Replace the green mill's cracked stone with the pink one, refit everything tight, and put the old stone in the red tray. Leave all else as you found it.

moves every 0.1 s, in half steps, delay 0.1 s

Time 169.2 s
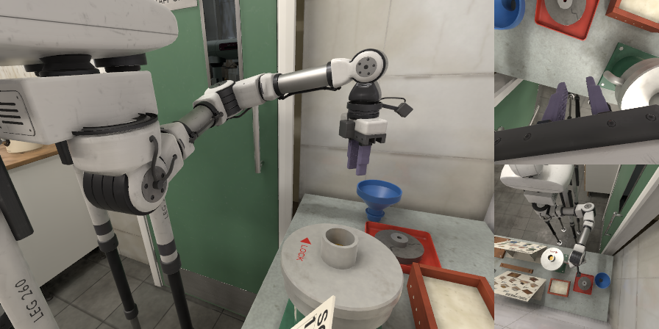C523 R564566393499600500522500402030e482525426

R558526610500448498500
R558530608502448498500
R556536606502450500500
R553546602502450500500
R549562596502448500500
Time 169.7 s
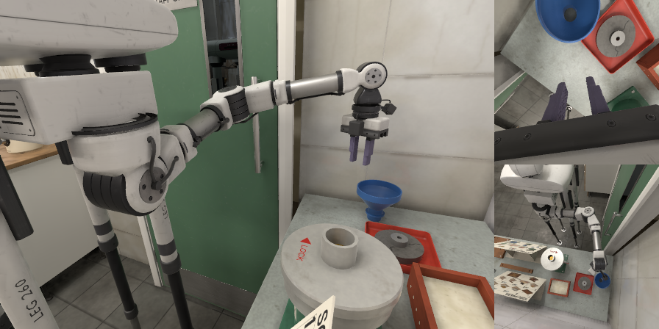C523 R577573418499600499560500420030e487528425

R545576585502448500500
R534584563502454498500
R523584541502460498500
R513566520502472500500
R508546508502482500500
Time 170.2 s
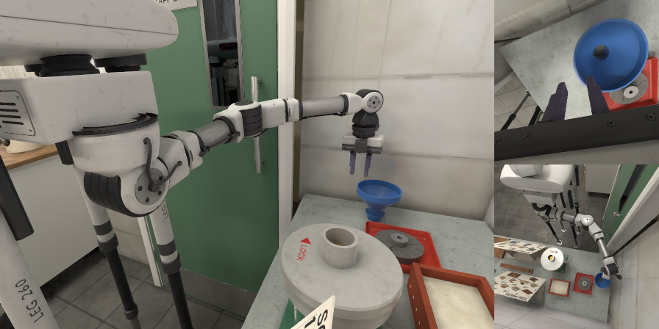C523 R586594436499600500588500452030e497539421

R504524500
R500508498500496498500
hold
R500500500500500500500
R502500500
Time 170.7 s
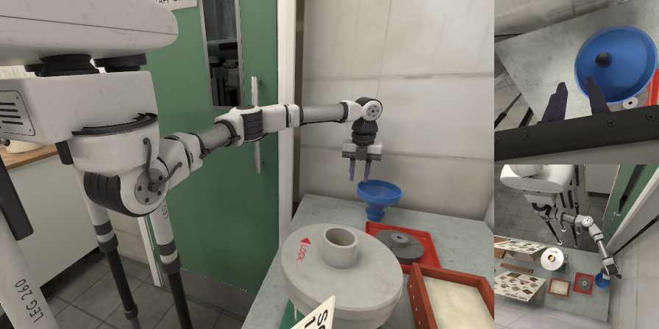C523 R586597436500600500590500456030e497540421

hold
R500502500
R500512500
R500524500
R500532500
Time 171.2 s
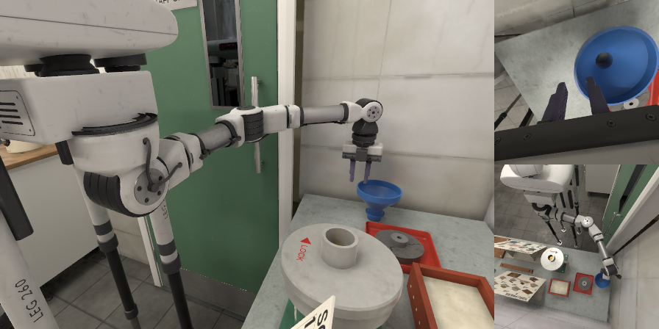C523 R586599436500600500590500456030e497541421

R500534500500500500481
R500528500
R500520500
R500510500
hold
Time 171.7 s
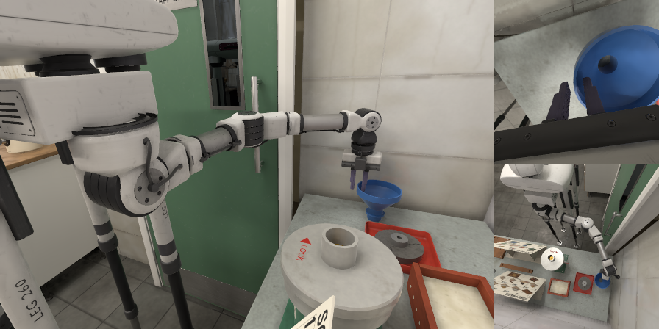C523 R586605436500600500590500456011e497544421

hold
R500500500500500500489
hold
hold
hold
hold
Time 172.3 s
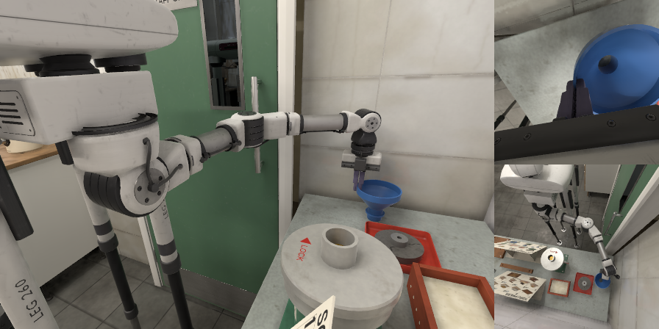C523 R586605436500600500590500456003e497544421

hold
R500480500500504500500
R500456498500508500500
R498426496500516498500
R496408492500524498500
R491394484500528500500
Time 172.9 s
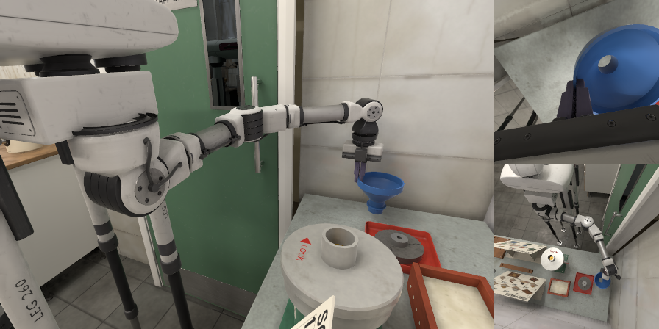C523 R586592435500600500584500446003e496538421

R487392476500530500500
R481392467500530500500
R475398459500530500500
R470404447498532500500
R466412439498532500500
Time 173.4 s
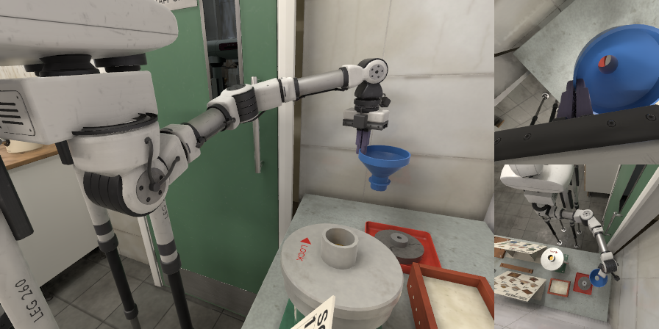C523 R580565426500600500566500425003e492524421

R460422427500530500500
R455432421500530500500
R451442414498530502500
R449452410498530502500
R449462406498532500500
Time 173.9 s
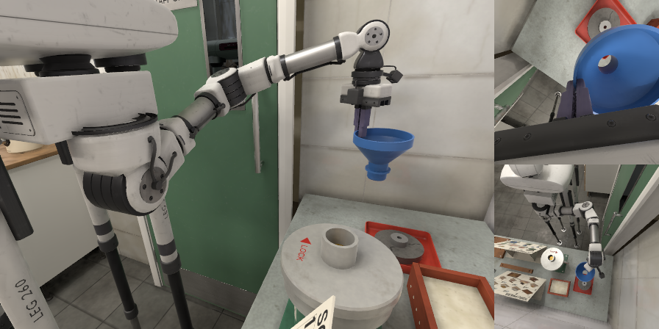C523 R568548405500600501543500410003e484516423

R447468404498532500500
R445474402498530500500
R445480402500530502500
R445488400498530502500
R445492400498532500500
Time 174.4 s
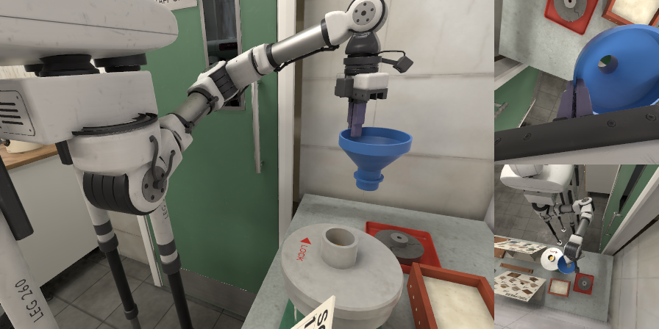C523 R554542380500600501516501401003e480512423

R445496400498532500500e504490494
R445500400498530500500
R447506404498528502500
R453512414498526502500
R468518439498520502500
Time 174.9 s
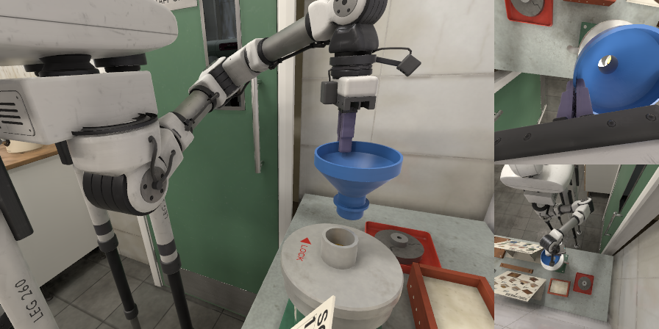C523 R540543356500600501490501401003e483511421

R481522465498512500500
R491516484498506500500
hold
hold
hold
R500502500
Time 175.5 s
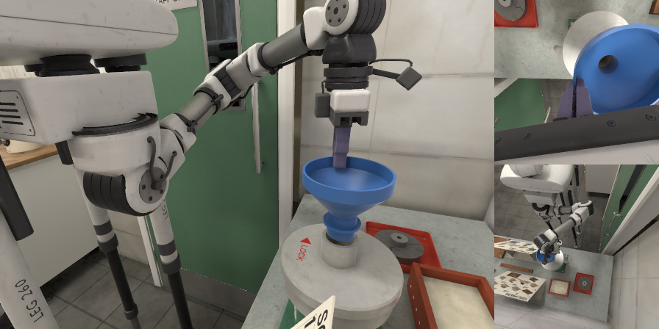C523 R538546352500600500484500401003e485512421

R500506500
R500508502
R500508502
R500510500
R500510498
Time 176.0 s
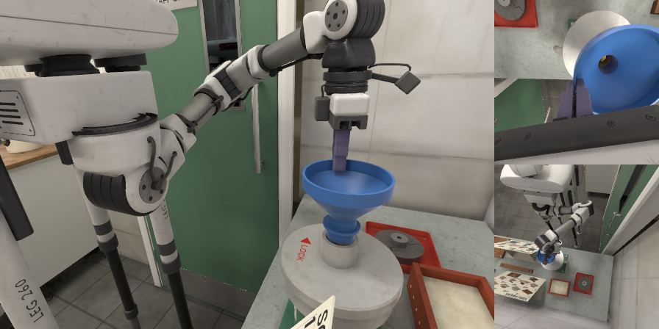C523 R538548352500600500484500401003e485513421

R500510500e496500502
R500510500
R500508500
R500508500
R500510500
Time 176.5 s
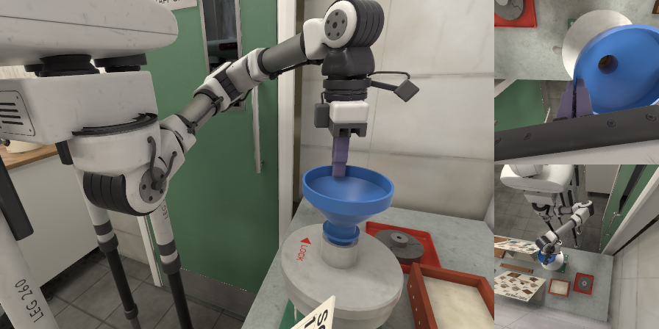C523 R538551352500600500484500401003e485514421

R500510500
R500508500
R500508500
R500506500
R500504500
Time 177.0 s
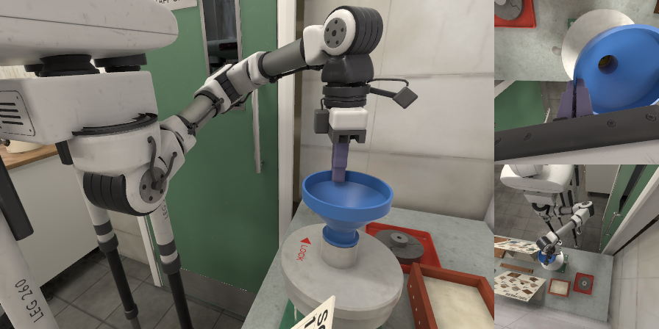C523 R538553352500600500484500401003e485515422

R500504500
R500506500
R500500500
hold
hold
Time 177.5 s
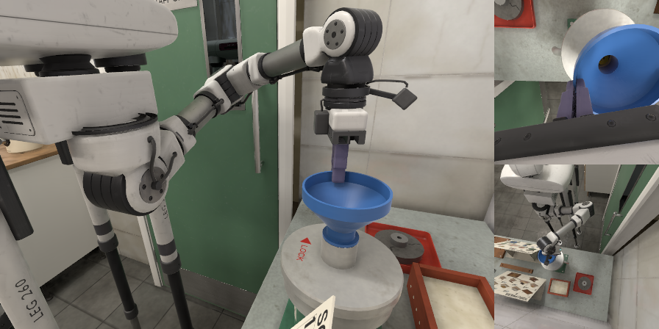C523 R538553352500600500484500401003e485515422

hold
hold
hold
R500500500500500500528
hold
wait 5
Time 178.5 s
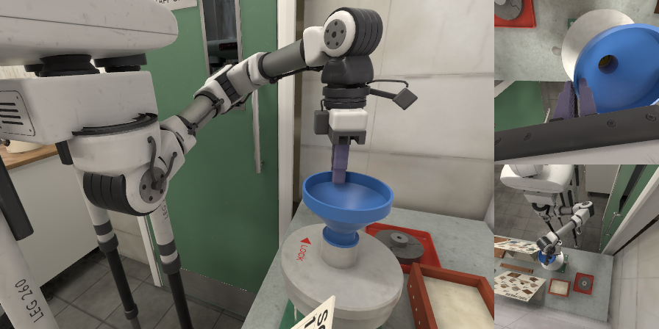C523 R538553352500600500484500401024e485515422

hold
hold
hold
R500482500
R498460502500500500540
R498440510500500500540
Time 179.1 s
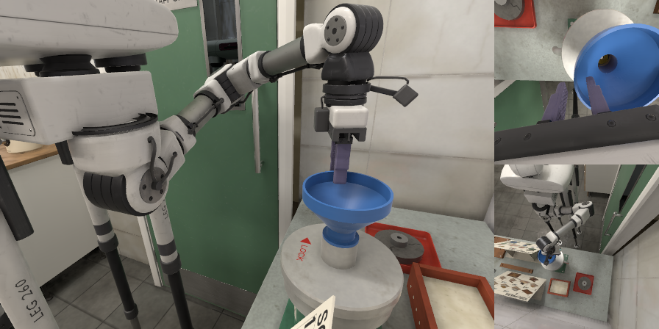C523 R538551352500600500484500401031e485515422

R497432524500500500540
R494438556500500500540
R489454586500500500540e449502524
R489476598500500500540e439510528
R491492590500500500537e431496522
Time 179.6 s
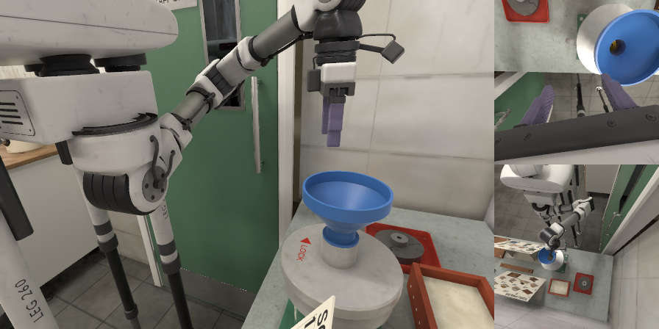C523 R536536368500600500484500401088e475512425

R492504564e444492514
R495510538e466498509
R499510518
hold
hold
